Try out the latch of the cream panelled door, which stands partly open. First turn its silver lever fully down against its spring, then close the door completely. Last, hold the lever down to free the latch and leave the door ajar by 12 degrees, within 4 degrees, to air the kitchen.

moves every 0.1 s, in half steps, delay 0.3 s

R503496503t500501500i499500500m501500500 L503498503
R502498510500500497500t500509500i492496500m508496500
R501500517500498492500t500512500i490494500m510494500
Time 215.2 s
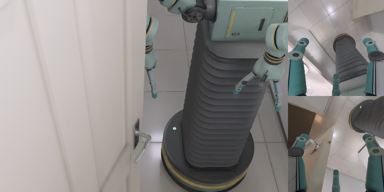C549 R511754490500600500600500502142t500418647i571541647m429541647e485686555 L611744470500600500400500497142t500582647i571459647m429459647e677696492

R498504531501498482500t500511500i491494500m509494500
R497508544500496470500t500508499i491495499m509495499
R496518551503496453500t500506500i491495500m509495500
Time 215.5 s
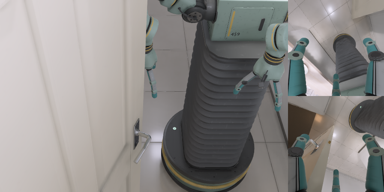C549 R511754490500600500600500502142t500421647i568540647m432540647e485686555 L611744470500600500400500497142t500582647i571459647m429459647e677696492

R496526551507494440500t500505500i491495500m509495500
R497532544511494430500t500506500i490494500m510494500
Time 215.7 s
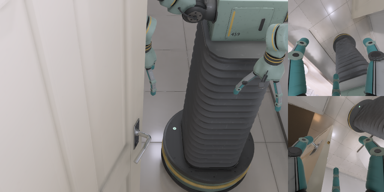C549 R511755491504600500600496503124t500430647i561535647m439535647e483688557 L611744470500600500400500497142t500582647i571459647m429459647e677696492

R503536535515492426500t500507500i491495500m509495500
R508536527517492423500t500508500i496498500m504498500
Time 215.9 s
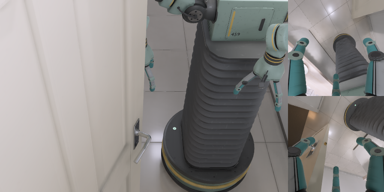C549 R511756495514599500599486504113t500434647i555532647m445532647e479694562 L611744470500600500400500497142t500582647i571459647m429459647e677696492

R513534521516492422500t500508500i497498500m503498500
R516532518516494422500t500498500
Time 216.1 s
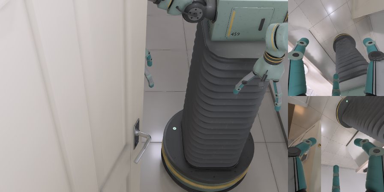C549 R511758499532595503595468505103t500437647i550529647m450529647e475704566 L611744470500600500400500497142t500582647i571459647m429459647e677696492

R520530516512498420500t500506500i486491498m514491498
R527530515509500420500t500501500i499499500m501499500
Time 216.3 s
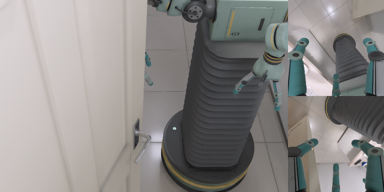C549 R512761501551585508585448505092t500442647i545526647m455526647e472714567 L610744470500600500400500497142t500582647i571459647m429459647e677696492

R534528510506506421500t500505500
R540526504506510421500
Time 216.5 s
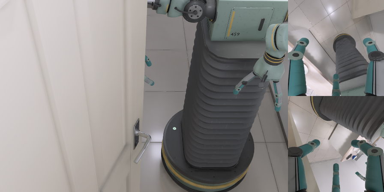C549 R513764502568572512572431504089t500445647i545526647m455526647e471720566 L611744470500600500400500497142t500582647i571459647m429459647e677696492

R545524499503516421500i503502500m497502500
R551522493502520422500
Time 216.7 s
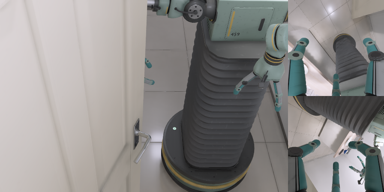C549 R515766503582555515555417501077t500448647i538521646m462521646e470724565 L611744470500600500400500497142t500582647i571459647m429459647e677696492

R556522490500526424500
R558520485502530425500
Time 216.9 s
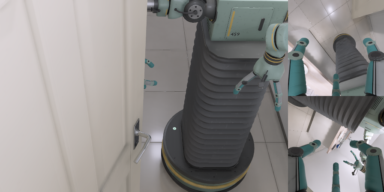C549 R518767504593535514535407499083t500449647i543524647m457524647e470729564 L611744470500600500400500497142t500582647i571459647m429459647e677696492

R559520481503534426500
R559518475505536428500
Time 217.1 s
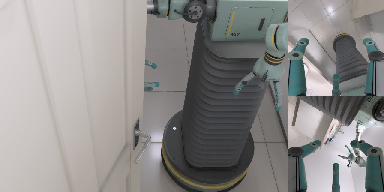C549 R522769503599514509514401497084t500449647i543525647m457525647e470734563 L611744470500600500400500497142t500582647i571459647m429459647e677696492

R557518471506538429500
R553518464506540429500
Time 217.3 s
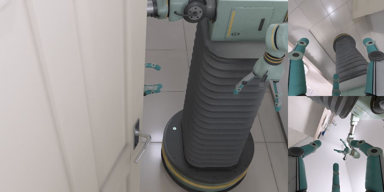C549 R527770501600493502493400496085t500449647i544525647m456525647e470740562 L611744470500600500400500497142t500582647i571459647m429459647e677696492

R550516462505540431500
R544516456505542431500
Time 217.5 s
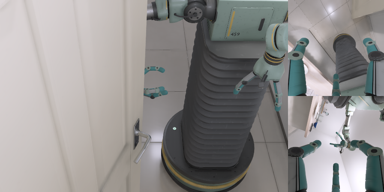C549 R531771499596473492473404497085t500449647i544525647m456525647e471747562 L611744470500600500400500497142t500582647i571459647m429459647e677696492

R539512452502542431500
R534512449501542429500
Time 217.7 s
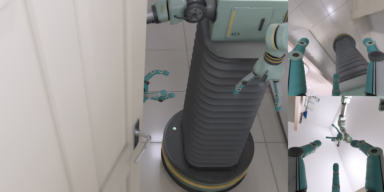C549 R535772496587455482454411499085t500449647i544525647m456525647e473756562 L611744470500600500400500497142t500582647i571459647m429459647e677696492

R529508445498540429500
R525508441496540431500
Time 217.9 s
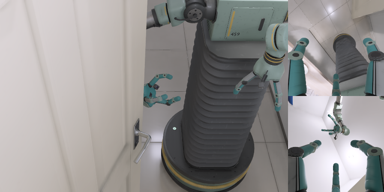C549 R538773492575439472438422504085t500449647i544525647m456525647e476767563 L611744470500600500400500497142t500582647i571459647m429459647e677696492

R522506436494540431500
R519506433494542431500
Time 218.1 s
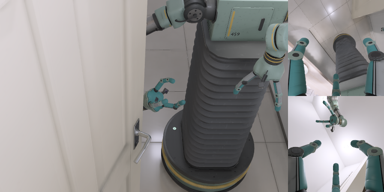C549 R540774488558427464425435512085t500449647i544525647m456525647e482779563 L611744470500600500400500497142t500582647i571459647m429459647e677696492

R518504429494542431500
R516504427494542431500
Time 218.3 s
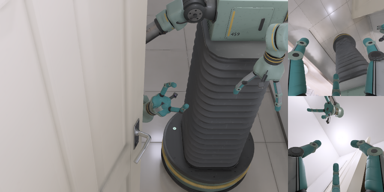C549 R542775483538417460416451522085t500449647i544525647m456525647e490791562 L611744470500600500400500497142t500582647i571459647m429459647e677696492

R515502426494540431500
R513502427495540429500
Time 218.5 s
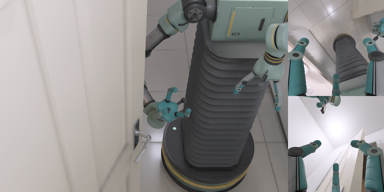C549 R543775477517411459411468532085t500449647i544525647m456525647e501802559 L611744470500600500400500497142t500582647i571459647m429459647e677696492

R512500426496538428500
R509502426498538426500
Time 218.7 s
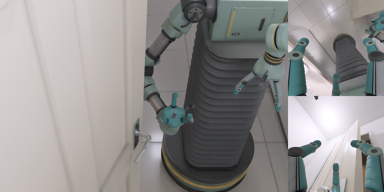C549 R543776471495409460411486543085t500449647i544525647m456525647e514811555 L611744470500600500400500497142t500582647i571459647m429459647e677696492

R508502428499536428500
R502506428500534426500
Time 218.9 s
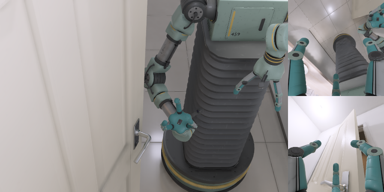C549 R543776465474411463415503553085t500449647i544525647m456525647e528816549 L611744470500600500400500497142t500582647i571459647m429459647e677696492

R496508431500534426500
R485510434502532425500e624438394
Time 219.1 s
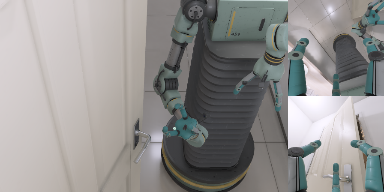C549 R543777460453418468424520561085t500449647i544525647m456525647e542819542 L611744470500600500400500497142t500582647i571459647m429459647e677696492

R477514437503532426500e604424392
R468516443505532425500e583414394
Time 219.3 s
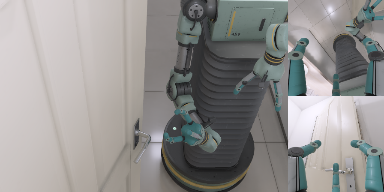C549 R543778454435429474436534568085t500449647i544525647m456525647e555818534 L611744470500600500400500497142t500582647i571459647m429459647e677695492

R460520446505534425500
R459520453503534426500
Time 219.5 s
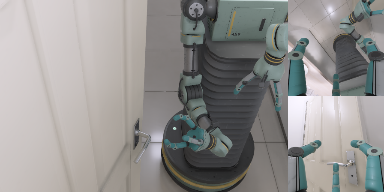C549 R542779448419444481451546574085t500449647i544525647m456525647e566813526 L611744470500600500400500497142t500582647i571459647m429459647e677695492

R462518459503534432500
R472512466504530440500
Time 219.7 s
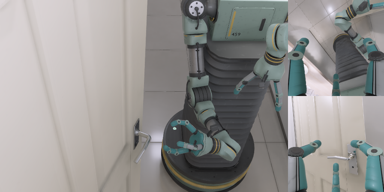C549 R539781443409461489468554578085t500449647i544525647m456525647e573807518 L611744470500600500400500497142t500582647i571459647m429459647e677695492

R482506475505524450500
R492502482503518462500
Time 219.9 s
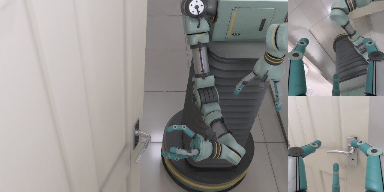C549 R535784439402481498487557581085t500449647i544525647m456525647e578799510 L611744470500600500400500497142t500582647i571459647m429459647e677695492

R498498490503512473500
R501496496501506484500
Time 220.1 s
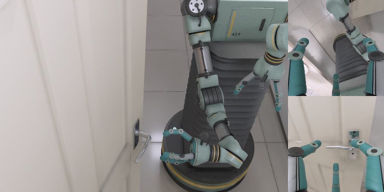C549 R532786436400498507504557582085t500449647i544525647m456525647e580791502 L611744470500600500400500497142t500582647i571459647m429459647e677695492

hold
hold
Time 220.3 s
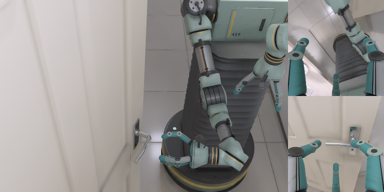C549 R531787434401510513516555582085t500449647i544525647m456525647e581784497 L611744470500600500400500497142t500582647i571459647m429459647e677695492

hold
hold
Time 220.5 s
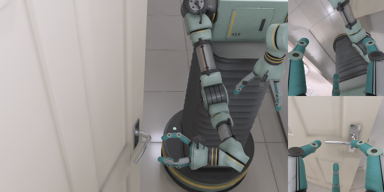C549 R531787434402515516521553582085t500449647i544525647m456525647e581780495 L611744470500600500400500497142t500582647i571459647m429459647e677695492

hold
R500496506
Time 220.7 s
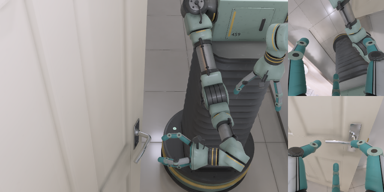C549 R532787433403516516522553582085t500449647i544525647m456525647e581780495 L611744470500600500400500497142t500582647i571459647m429459647e677695492

R499494507
R497492509
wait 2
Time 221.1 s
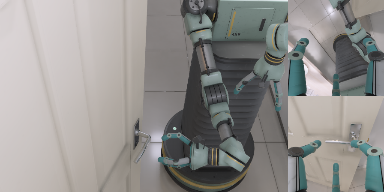C549 R532787433403516515522553582085t500449647i544525647m456525647e581780495 L611744470500600500400500497142t500582647i571459647m429459647e677695492

hold
R492498506t500502500i499499500m502499500
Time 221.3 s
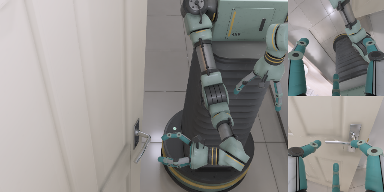C549 R531786434403516515522553582085t500449647i544525647m456525647e581780495 L611744470500600500400500497142t500582647i571459647m429459647e677695492

R479498508500502500500t500510500i491495500m509495500
R458500513t500512500i490494500m510494500
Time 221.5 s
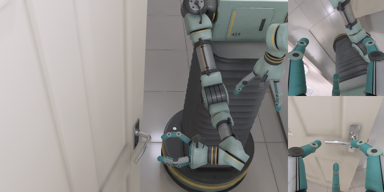C549 R531786434403516515522553582085t500449647i544525647m456525647e581781496 L611744470500600500400500497142t500582647i571459647m429459647e677695492

R441502516t500512500i490494500m510494500
R428506518t500508498i489494498m511494498
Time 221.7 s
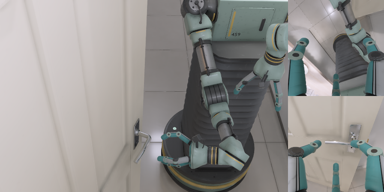C549 R531786434403516515522553582083t500450647i543525647m457525647e581781496 L611744470500600500400500497142t500582647i571459647m429459647e677695492

R426508518t500503500i497499500m502499500
R427508516t500509498i490494497m510494497
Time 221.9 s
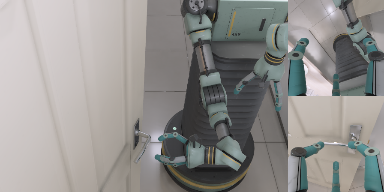C549 R528787435403516516523553582066t500459647i536521647m464521647e580782496 L611744470500600500400500497142t500582647i571459647m429459647e677695492

R433508516499500499500t500500501i501501501m499501501
R442506515
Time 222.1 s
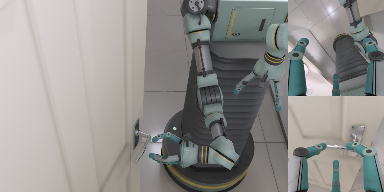C549 R522787436403516516523553582054t500464646i530517646m470517646e577784497 L611744470500600500400500497142t500582647i571459647m429459647e677695492

R454504511
R466502510500500500500t500498500
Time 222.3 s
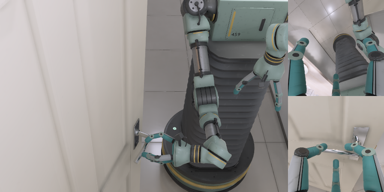C549 R516788437403517516523553582047t500468646i527516645m473516645e574787498 L611744470500600500400500497142t500582647i571459647m429459647e677695492

R478500506
R489498506
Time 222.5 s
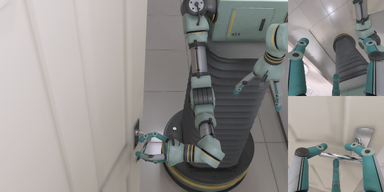C549 R511789438403517516523553581053t500465647i530517646m470517646e571788498 L611744470500600500400500497142t500582647i571459647m429459647e677695492

R496498504
hold
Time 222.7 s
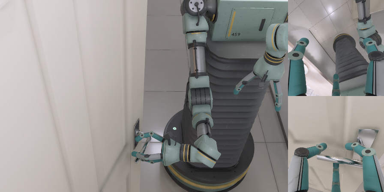C549 R508790438403517516523553581055t500464647i530518647m470518647e569789499 L611744470500600500400500497142t500582647i571459647m429459647e677695492

hold
hold
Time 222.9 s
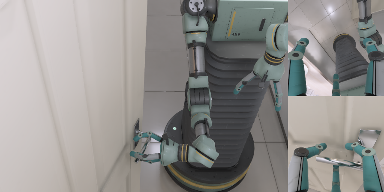C549 R507790438403517517523553582055t500464647i531518647m469518647e568789499 L611744470500600500400500497142t500582647i571459647m429459647e677695492

hold
hold
R503496503
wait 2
R501496501t500508500i493495500m507496500
R497496500t500512500i489494500m511494500
R493496502t500512500i489494500m511494500
R489496503t500512500i489494500m511493500
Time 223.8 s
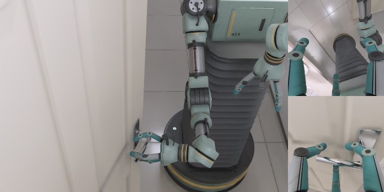C549 R507790438403517517523553582055t500464647i530518647m470518647e568790499 L611744470500600500400500497142t500582647i571459647m429459647e677695492

R487498505t500512500i489494500m511494500
R487500505503500500500t500508497i490494495m510494495
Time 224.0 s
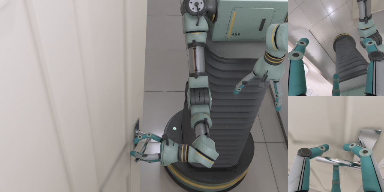C549 R507790438403517516523553582038t500473647i524514647m476514647e568789499 L611744470500600500400500497142t500582647i571459647m429459647e677695492

R487508505510500495500t500502500i497498500m503498500
R489518506520500491500t500506498i492495496m508495496
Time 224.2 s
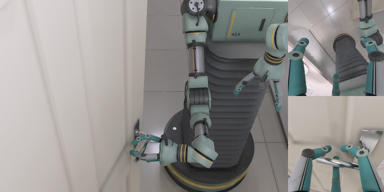C549 R506790438403517516523553582025t500480647i518511647m482510647e567789499 L611744470500600500400500497142t500582647i571459647m429459647e677695492

R493528507529500486500t500516492i481489488m519489488
R496534510538498483500t500501500i499499500m501499500
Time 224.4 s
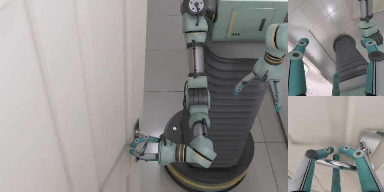C549 R505790438403517517523553582011t500486645i511507645m489507645e566789499 L611744470500600500400500497142t500582647i571459647m429459647e677695492

R502536513542498482500t500507496i490495494m510495494
R505536515542498482500t500502499i496498498m504498498
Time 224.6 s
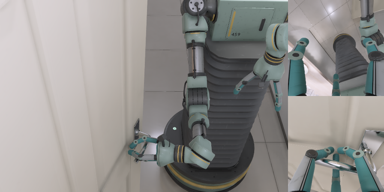C549 R504792439403519518525547585005t500488645i508505644m492505644e566789499 L611744470500600500400500497142t500582647i571459647m429459647e677695492

R506532517542500482500t500502499i496499498m504499498
R508530518542500482500t500498502i502502502m498502502
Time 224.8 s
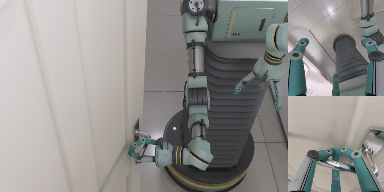C549 R504795439404521520526537589001t500490644i507503643m493503643e566788498 L611744470500600500400500497142t500582647i571459647m429459647e677695492

R508524518543500480500e498484487
R509522520543500480500
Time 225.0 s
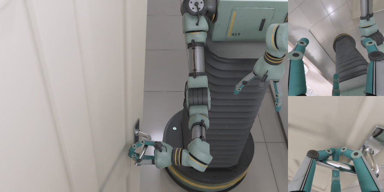C549 R504798440405523522528525593000t500490644i506502643m494502643e567788498 L611744470500600500400500497142t500582647i571459647m429459647e677695492

R509520520542500482500t500498501i504503502m496503502
R508518521540500483500
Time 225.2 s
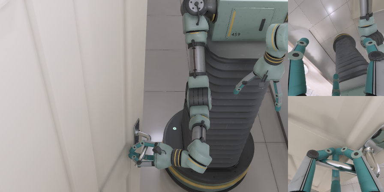C549 R504800441407525525529513595002t500489645i507503644m493503644e567787497 L611744470500600500400500497142t500582647i571459647m429459647e677695492

R509514520535500486500t500499501
R506510517527500489500
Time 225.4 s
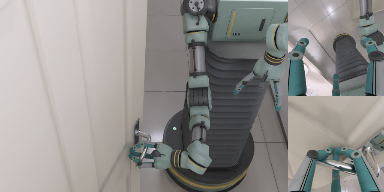C549 R505802443408528528529500596004t500488646i508504645m492504645e568787497 L611744470500600500400500497142t500582647i571459647m429459647e677695492

R500504514515498492500
R489500514
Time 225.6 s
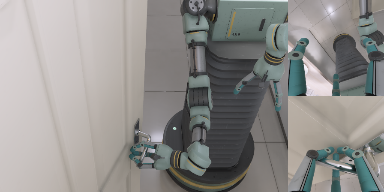C549 R505804444409528531529488595009t500486647i511506646m489506646e568786496 L611744470500600500400500497142t500582647i571459647m429459647e677695492

R475502521504494498500t500503499
R458500527503492500500
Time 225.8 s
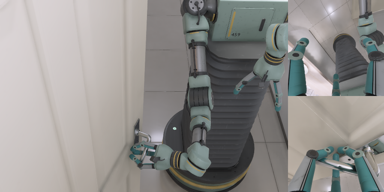C549 R506805445410529533528480594011t500485648i511506646m489506646e568785496 L611744470500600500400500497142t500582647i571459647m429459647e677695492

R436500536501488501500
R416502542500484500500t500504499i502501502
